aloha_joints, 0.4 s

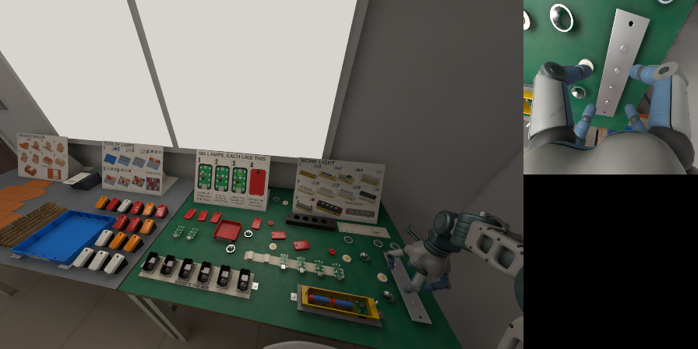R joints 96 -78 20 104 1 56 103, 402 -289 74, -1 0 -100, -53 -85 1, 88, tips 0 -54 157, 54 0 157, 0 53 158, -54 0 158. Torso joints 521. Base. Camera 28 176 711, 81 13 -57, 15 -99 0
[1.679, -1.355, 0.355, 1.812, 0.011, 0.980, 1.795, 0.55, 0.000, -0.054, 0.157, 0.054, 0.000, 0.157, 0.000, 0.053, 0.158, -0.054, 0.000, 0.158, 0.521, 0.000, 0.000, 0.000]

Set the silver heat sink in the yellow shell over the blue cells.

[1.666, -1.320, 0.409, 1.827, -0.001, 0.907, 2.013, 0.55, 0.000, -0.054, 0.157, 0.054, 0.000, 0.157, 0.000, 0.054, 0.158, -0.054, 0.000, 0.158, 0.521, 0.000, 0.000, 0.000]
